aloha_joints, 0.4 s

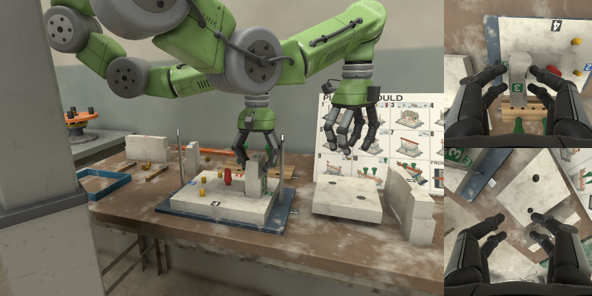R joints 6 -20 68 60 127 139 131, 473 -238 184, 0 0 -100, 98 -18 0, 43, tips 18 -30 147, 18 30 146, -18 29 147, -18 -29 147. L joints -44 -22 60 63 46 -127 30, 349 -63 123, -2 -1 -100, -51 86 0, 37, tips 18 26 146, 18 -27 146, -18 -27 146, -18 26 146. Torso joints 830. Base. Camera -123 -538 371, 58 76 -29, 79 -61 -4
[-0.759, -0.391, 1.052, 1.106, 0.802, -2.214, 0.517, 0.29, 0.018, 0.026, 0.146, 0.018, -0.027, 0.146, -0.018, -0.027, 0.146, -0.018, 0.026, 0.146, 0.101, -0.346, 1.191, 1.048, 2.214, 2.426, 2.294, 0.34, 0.018, -0.030, 0.147, 0.018, 0.030, 0.146, -0.018, 0.029, 0.147, -0.018, -0.029, 0.147, 0.830, 0.000, 0.000, 0.000]

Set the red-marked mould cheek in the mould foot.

[-0.753, -0.429, 1.152, 1.105, 0.866, -2.314, 0.579, 0.32, 0.019, 0.028, 0.146, 0.018, -0.029, 0.146, -0.018, -0.029, 0.146, -0.018, 0.029, 0.146, 0.101, -0.346, 1.191, 1.048, 2.213, 2.426, 2.294, 0.34, 0.018, -0.030, 0.147, 0.018, 0.030, 0.146, -0.018, 0.029, 0.147, -0.018, -0.029, 0.147, 0.830, 0.000, 0.000, 0.000]
